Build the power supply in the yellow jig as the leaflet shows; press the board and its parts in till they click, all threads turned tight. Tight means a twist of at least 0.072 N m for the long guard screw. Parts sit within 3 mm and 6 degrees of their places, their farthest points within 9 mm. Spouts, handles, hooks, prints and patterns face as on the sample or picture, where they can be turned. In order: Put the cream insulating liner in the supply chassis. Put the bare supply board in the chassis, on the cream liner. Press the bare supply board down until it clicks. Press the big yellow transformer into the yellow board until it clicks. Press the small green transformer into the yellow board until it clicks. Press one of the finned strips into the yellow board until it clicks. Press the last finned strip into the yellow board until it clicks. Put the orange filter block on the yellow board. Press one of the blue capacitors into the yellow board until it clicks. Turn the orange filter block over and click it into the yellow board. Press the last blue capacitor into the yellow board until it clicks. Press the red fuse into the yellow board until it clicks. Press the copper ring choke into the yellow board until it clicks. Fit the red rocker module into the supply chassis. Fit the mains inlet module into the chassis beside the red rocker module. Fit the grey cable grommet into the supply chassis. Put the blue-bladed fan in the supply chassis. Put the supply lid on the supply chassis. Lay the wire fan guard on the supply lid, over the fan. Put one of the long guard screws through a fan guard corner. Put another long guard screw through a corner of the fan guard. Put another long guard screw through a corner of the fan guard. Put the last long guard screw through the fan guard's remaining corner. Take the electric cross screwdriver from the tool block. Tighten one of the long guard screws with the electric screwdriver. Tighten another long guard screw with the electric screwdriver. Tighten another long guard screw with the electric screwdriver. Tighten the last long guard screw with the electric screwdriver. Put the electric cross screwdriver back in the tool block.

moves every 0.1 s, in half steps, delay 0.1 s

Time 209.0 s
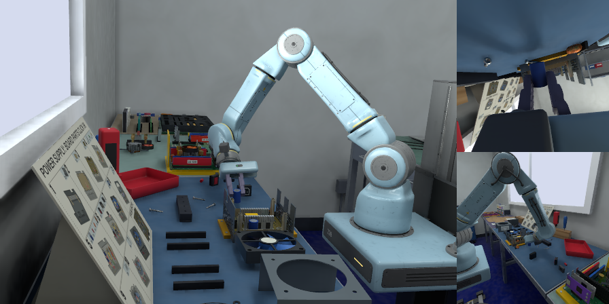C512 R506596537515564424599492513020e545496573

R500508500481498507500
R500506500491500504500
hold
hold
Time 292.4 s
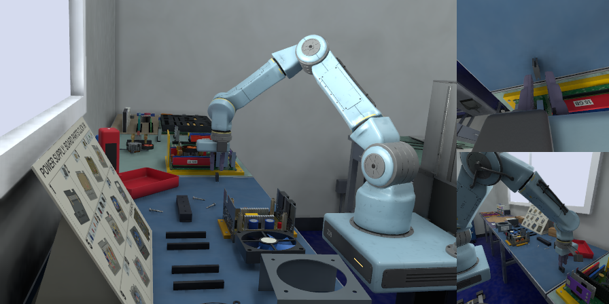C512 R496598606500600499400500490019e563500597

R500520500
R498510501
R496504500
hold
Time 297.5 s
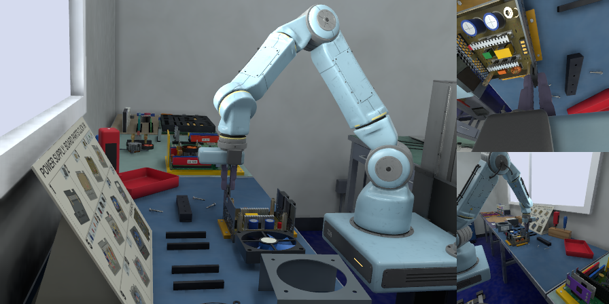C512 R502583507500600499401500484007e552483550

R500530500
R501528502
R501526502
hold
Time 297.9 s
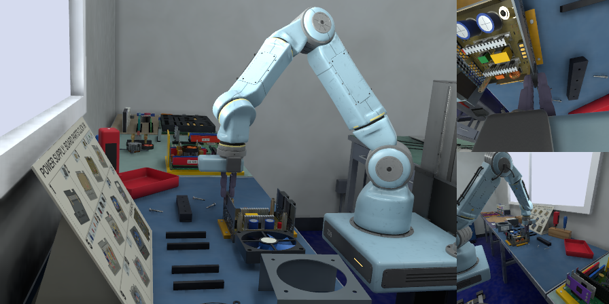C512 R502588507500600499401500484008e550485550

hold
R501512502
R503504501500500500510
R503502501500500500506
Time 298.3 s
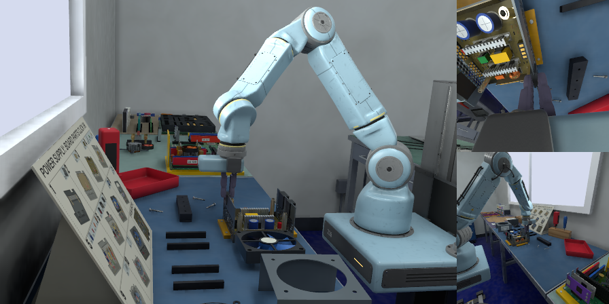C512 R502588507500600499401500484008e550485550

hold
hold
hold
hold
hold
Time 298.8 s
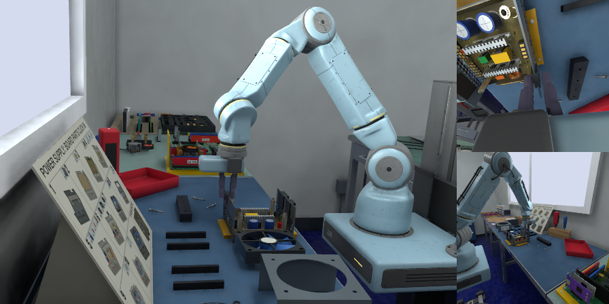C512 R503588508500600499401499484014e550485550

R504496498
R509478496502502504500
R512460492504504509523
R514466487503504512500
R514484487503504512500
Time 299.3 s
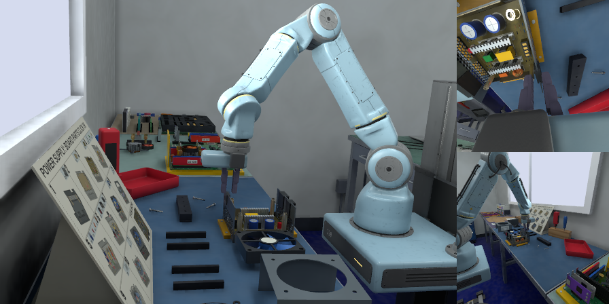C512 R504583507497600501401497486016e555482548

R514496487504504509500
R517500485505504511500
R523504478507506519500
R531508472510510526500
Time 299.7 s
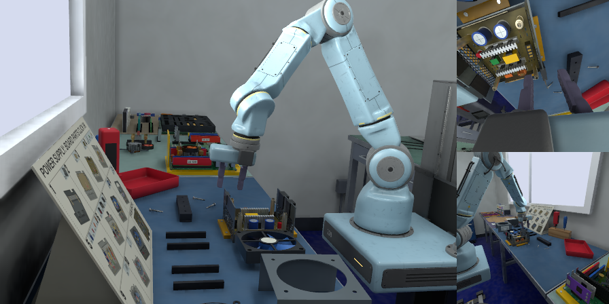C512 R507581504489599504401489488037e560478543

R538510464510510531500
R540512463510510531500
R540512463509512531500
R540514463509512533500
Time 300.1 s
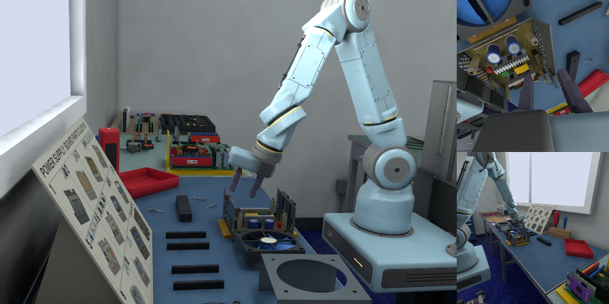C512 R515583497469594514405470493037e567474530

R543514461508510534500
R543514459509510536500e493514439
R544514458507512537500e484522430
R543514457507510537500
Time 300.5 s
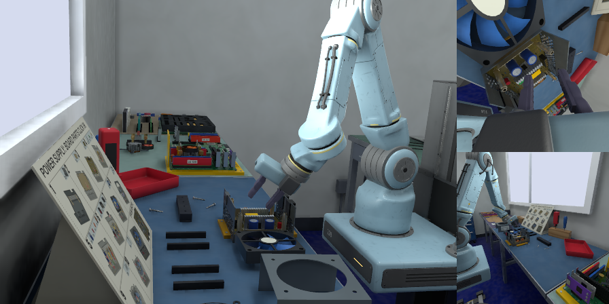C512 R524586488448582524415447497037e569476517

R544512458505510538500
R546514458506510539500
R543518461506508535500
R542522462505506533500
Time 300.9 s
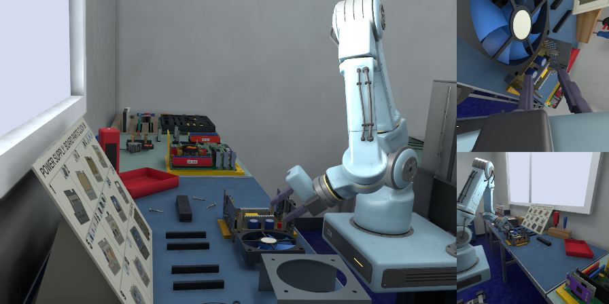C512 R532589480431566531431428499037e566483498

R533522471504506527500
R523522480502504519500
R517524485503502514500
R514526489502502513500
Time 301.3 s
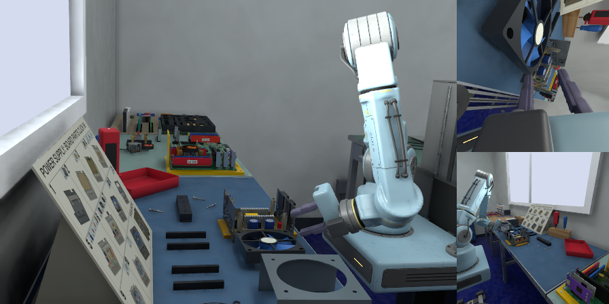C512 R540594472419546536450413499037e568493479

R511532490503502510500
R509542491502502508500
R506536495
R504516498
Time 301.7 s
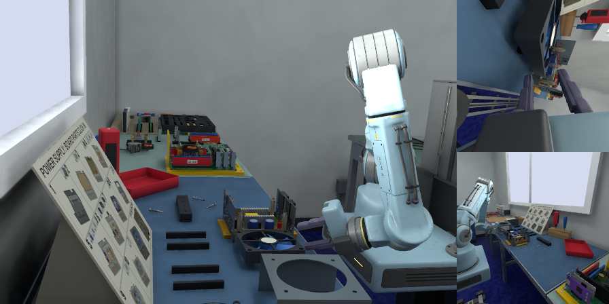C512 R542601470416539538457410498037e568503468

hold
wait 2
R500500500
hold
hold
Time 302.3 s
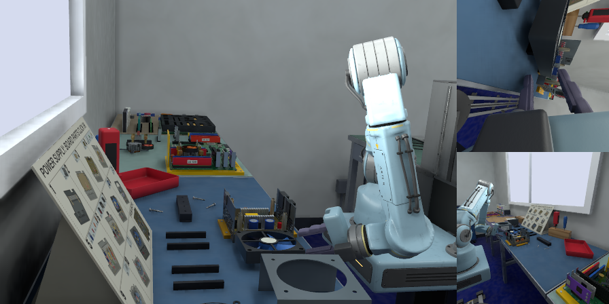C512 R543603470416538538458409498037e568505466

R488502497
R475502494
R473502495
R481500498
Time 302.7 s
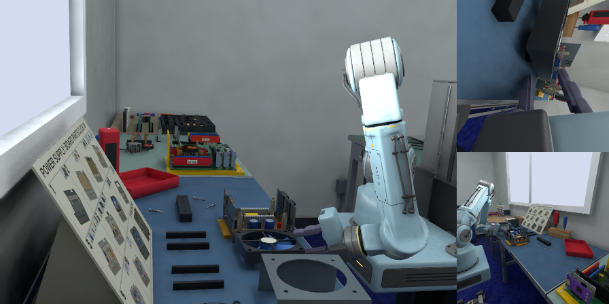C512 R539603469416538538458409498037e567505467

R486500498
R488500497
R492500497
R497500499
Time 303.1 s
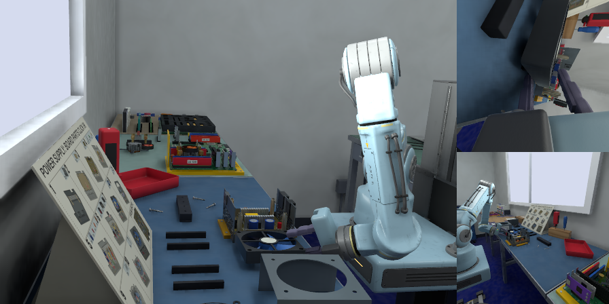C512 R536603469416539538458409498037e565505468

hold
R500500500498500501463
hold
hold
hold
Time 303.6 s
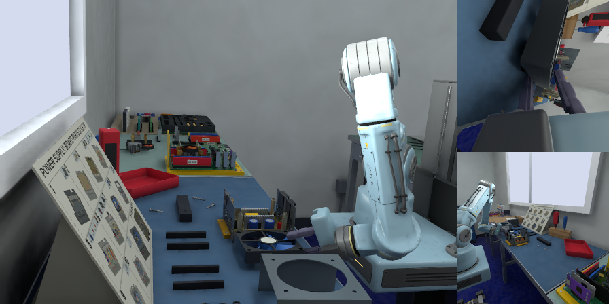C512 R536603469416538538458409499031e565505468

hold
hold
hold
hold
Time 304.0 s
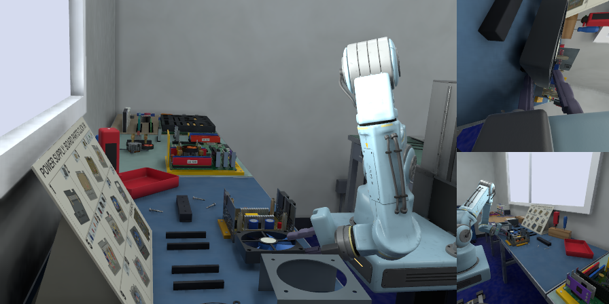C512 R536603469416538538458409499029e565505468

R500500500
R500498500500500500510
R500498500500500500507
hold
hold
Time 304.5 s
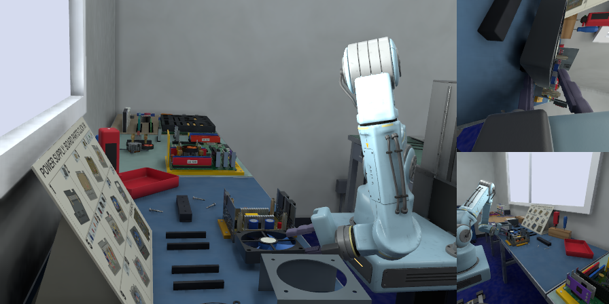C512 R536603468416538538459409499039e565505468

hold
R500502500
R503502501
R514502502
R527500505
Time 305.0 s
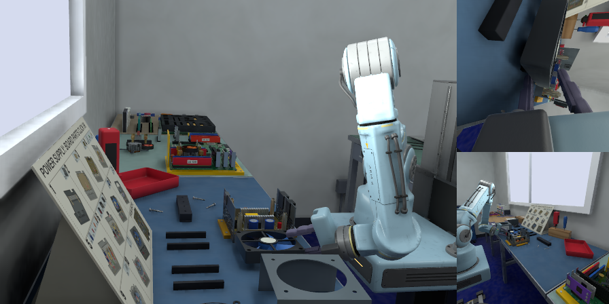C512 R536603469416538538458409499036e565505468

R531498505502500499500
R527498505
R515500504
hold
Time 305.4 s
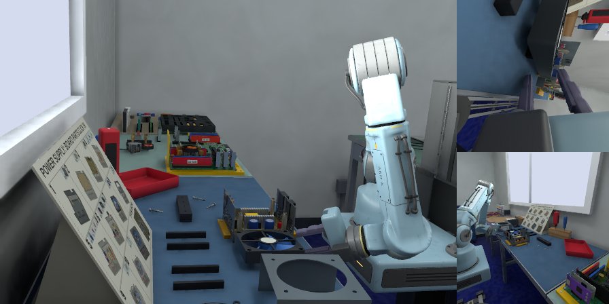C512 R542603469416538538458409498036e568505466

hold
hold
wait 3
R500488500
R500482500
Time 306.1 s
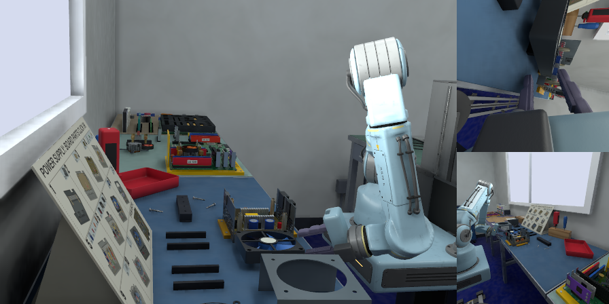C512 R543603470416538538458409498036e568505466

R500496500e494498505
R499514498
R499514498
hold
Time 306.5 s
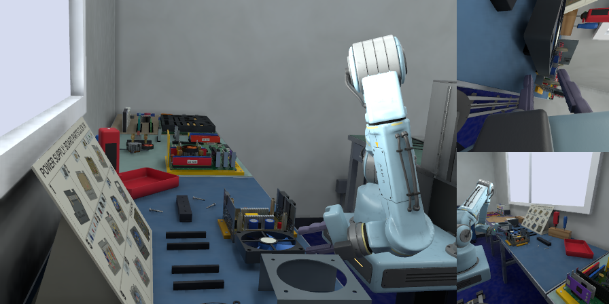C512 R542602470416538538458409498036e567505467

hold
hold
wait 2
R486502498
R474502497
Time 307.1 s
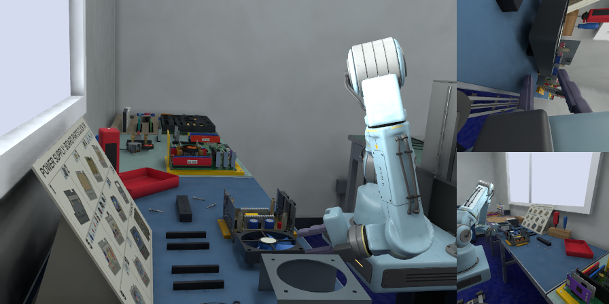C512 R542603469416538538458409498036e567505466

R476502496
R483500497
R486500498
R486500498
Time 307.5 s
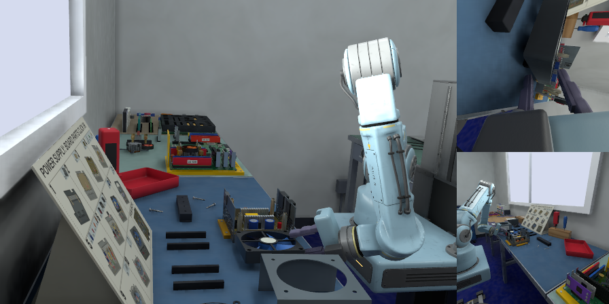C512 R538603469416538538458409498036e565505467

R492500497
hold
hold
R500500500500500500463
hold
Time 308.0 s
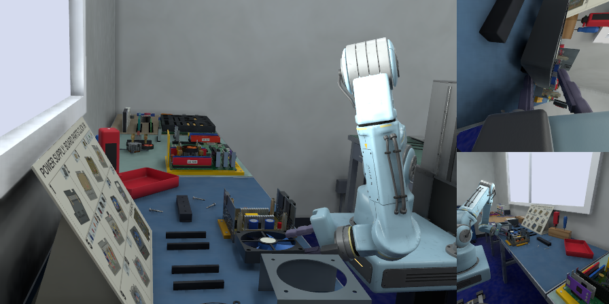C512 R536603468416538538458409498036e565505468

hold
hold
hold
hold
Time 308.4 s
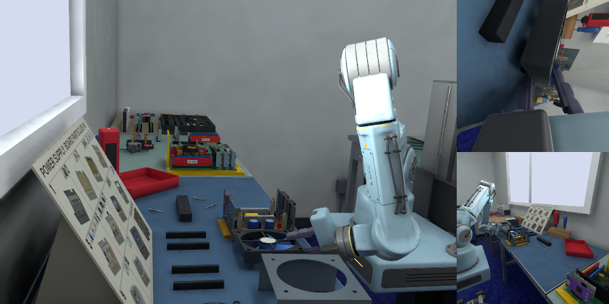C512 R536603468416538538458409498030e565505468

hold
hold
R500500500
R500498500500500500510
R500498500500500500507
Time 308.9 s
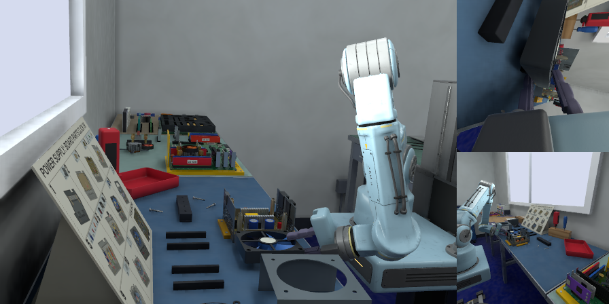C512 R536603468416537538459409498029e565505468

hold
hold
hold
R500502500
R504502500
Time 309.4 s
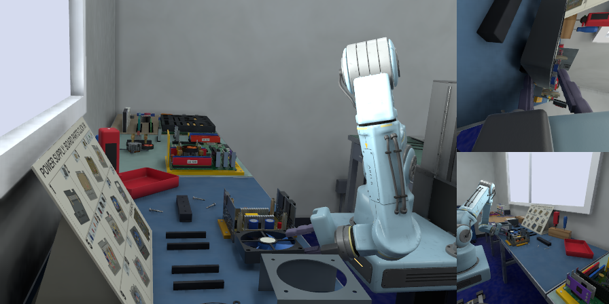C512 R536603468416537538459409498036e565505468

R514500502
R527500505
R529500506501500497500
R525498506
